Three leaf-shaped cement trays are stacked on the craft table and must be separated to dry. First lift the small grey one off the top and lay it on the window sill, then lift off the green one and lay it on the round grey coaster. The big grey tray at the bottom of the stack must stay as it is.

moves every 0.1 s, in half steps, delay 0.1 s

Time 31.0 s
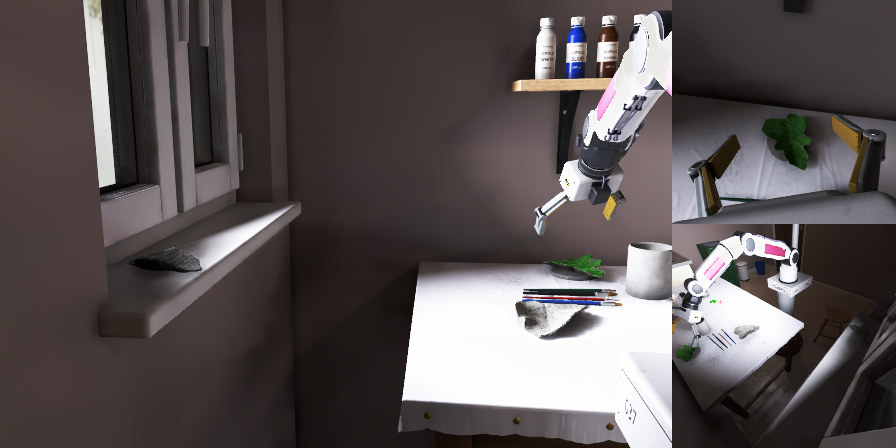C511 R626572589505575566598483512144

hold
hold
hold
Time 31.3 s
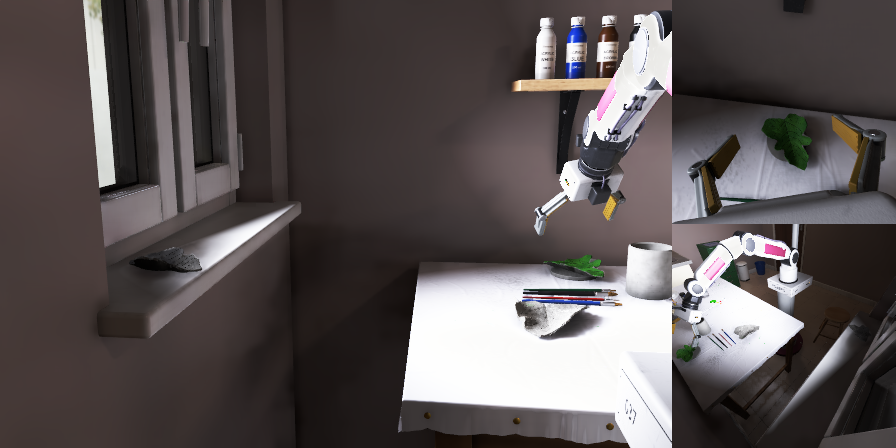C511 R626572589505575566598483512144

done
